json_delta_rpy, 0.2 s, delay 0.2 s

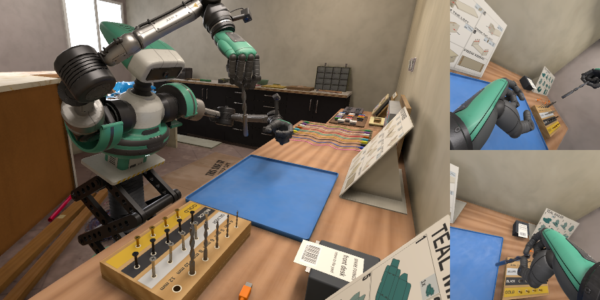R 571 -130 352, 0 9 -100, 93 -37 -3, 2, tips 18 34 107, 19 56 109, 6 45 62, -10 43 56, -22 42 50. L 555 164 179, -17 -98 -10, -98 17 0, 13, tips 18 -27 107, 17 -67 108, 6 -44 74, -10 -40 66, -21 -39 60. Base. Camera 862 -737 426, -46 83 -32, 87 49 4

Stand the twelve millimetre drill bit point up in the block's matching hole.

{"right": {"position": {"x": 8.5, "y": -61.4, "z": -12.7}, "rotation": {"roll": 2.5, "pitch": 1.4, "yaw": -0.1}, "grip": 0.00}, "left": {"position": {"x": 0.4, "y": 4.4, "z": 3.1}}}
